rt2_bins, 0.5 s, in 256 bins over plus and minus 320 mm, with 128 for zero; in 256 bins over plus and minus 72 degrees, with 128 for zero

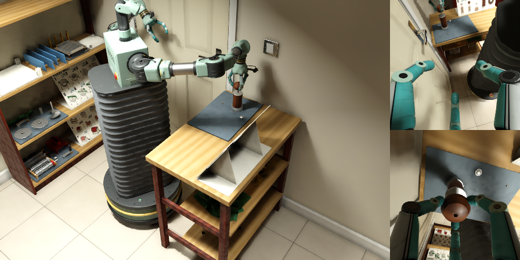R 582 -262 999, 0 0 -100, -97 -25 0, 51, tips 0 -32 146, 29 17 146, -30 17 146. L 301 276 1131, 26 -72 -64, -79 -54 29, 90, tips 0 53 147, 46 -26 147, -46 -26 147. Base. Camera -384 -1853 2183, 31 71 -63, 91 -41 -2

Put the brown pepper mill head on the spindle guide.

0 128 128 119 128 128 128 191 128 128 128 128 128 128 128 128 128 128 128 128 128 128 128 94 128 128 128 128 128 128 128 128 128 128 128 128
